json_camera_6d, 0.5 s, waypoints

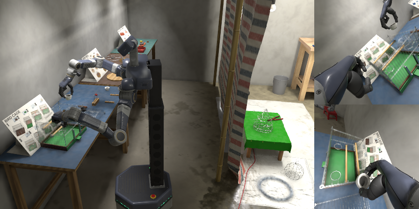R -675 -72 2102, 6 86 50, -76 36 -53, 43, tips 15 16 124, 24 75 125, 6 73 125, -10 42 56, -22 42 51. L -619 125 1785, -32 69 64, 72 62 -30, 9, tips 18 -30 106, 18 -65 107, 6 -43 74, -10 -41 66, -22 -39 59. Base. Camera 1185, -1 -89 -46
{"right": {"position": [-0.675, -0.072, 2.102], "rotation": [0.643, 0.355, -0.679, -0.764, 0.362, -0.535], "gripper": 0.043, "thumb": [0.015, 0.016, 0.124], "index": [0.024, 0.075, 0.125], "middle": [0.006, 0.073, 0.125], "ring": [-0.010, 0.042, 0.056], "little": [-0.022, 0.042, 0.051]}, "left": {"position": [-0.619, 0.125, 1.785], "rotation": [0.609, -0.367, 0.703, 0.723, 0.620, -0.303], "gripper": 0.009, "thumb": [0.018, -0.030, 0.106], "index": [0.018, -0.065, 0.107], "middle": [0.006, -0.043, 0.074], "ring": [-0.010, -0.041, 0.066], "little": [-0.022, -0.039, 0.059]}, "base": [0.000, 0.000, 0.000]}

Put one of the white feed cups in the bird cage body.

{"right": {"position": [-0.619, -0.029, 2.045], "rotation": [0.702, 0.325, -0.634, -0.710, 0.391, -0.586], "gripper": 0.029, "thumb": [0.016, 0.027, 0.122], "index": [0.023, 0.068, 0.124], "middle": [0.006, 0.068, 0.124], "ring": [-0.010, 0.042, 0.056], "little": [-0.021, 0.041, 0.052]}, "left": {"position": [-0.619, 0.126, 1.785], "rotation": [0.609, -0.367, 0.703, 0.723, 0.621, -0.303], "gripper": 0.010, "thumb": [0.018, -0.030, 0.106], "index": [0.018, -0.065, 0.107], "middle": [0.006, -0.043, 0.073], "ring": [-0.010, -0.041, 0.066], "little": [-0.022, -0.039, 0.059]}, "base": [0.000, 0.000, 0.000]}
